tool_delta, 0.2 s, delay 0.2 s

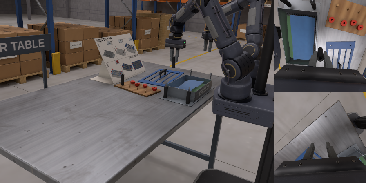R 513 299 1829, 0 100 0, 39 0 -92, 38. L 232 312 1495, 0 100 0, -85 0 53, 19. Base. Camera 491, 2 33 94, 100 -5 0

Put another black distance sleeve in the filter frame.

R500500500 L459458498500500500490 B500500500
